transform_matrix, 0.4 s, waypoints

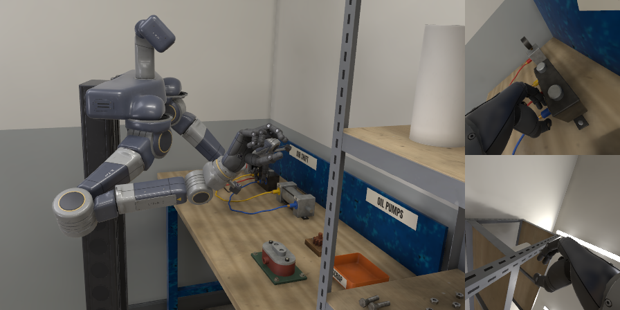R 422 -418 467, 79 -59 19, 17 50 85, 26, tips 15 27 124, 24 68 125, 7 68 125, -10 40 66, -21 39 60. L 450 536 54, 1 1 -100, 34 -94 0, 27, tips 15 -26 124, 23 -68 125, 6 -68 125, -10 -40 66, -21 -39 59. Base. Camera 310 -1461 745, 0 96 -28, 100 1 3
right matrix: 0.592 0.171 0.788 0.422 0.638 0.498 -0.587 -0.418 -0.492 0.850 0.186 0.467; gripper: 0.026; thumb: 0.015 0.027 0.124; index: 0.024 0.068 0.125; middle: 0.007 0.068 0.125; ring: -0.010 0.040 0.066; little: -0.021 0.039 0.060
left matrix: 0.942 0.337 0.006 0.450 0.337 -0.942 0.005 0.536 0.008 -0.003 -1.000 0.054; gripper: 0.027; thumb: 0.015 -0.026 0.124; index: 0.023 -0.068 0.125; middle: 0.006 -0.068 0.125; ring: -0.010 -0.040 0.066; little: -0.021 -0.039 0.059
base: 0.000 0.000 0.000

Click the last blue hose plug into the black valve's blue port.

right matrix: 0.594 0.170 0.786 0.422 0.635 0.500 -0.588 -0.418 -0.493 0.849 0.189 0.467; thumb: 0.014 0.027 0.124; middle: 0.007 0.067 0.125; little: -0.021 0.039 0.059
left matrix: 0.942 0.336 0.000 0.444 0.336 -0.942 0.005 0.534 0.002 -0.005 -1.000 0.054; thumb: 0.015 -0.025 0.124; middle: 0.006 -0.069 0.125; little: -0.022 -0.040 0.059
base: 0.000 0.000 -0.001
